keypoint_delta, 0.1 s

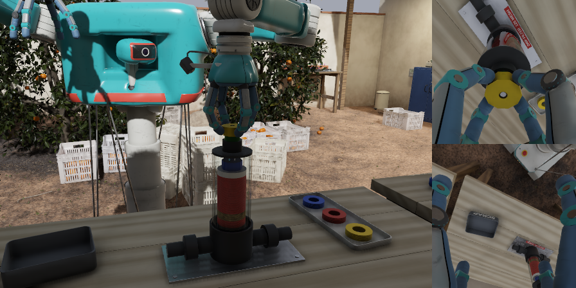R -390 -41 821, 0 100 1, 100 0 -5, 126, tips 0 -73 123, 72 0 123, 0 72 123, -72 0 123. L 29 129 602, -1 100 0, -43 -1 90, 31, tips 0 21 123, 22 0 123, 0 -23 123, -22 0 123. Base. Camera 386, 0 26 97, 100 0 0

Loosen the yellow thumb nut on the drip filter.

R500500500 L500499500495500475506501526t500474482i463500473m500539471r535500474 B500500500
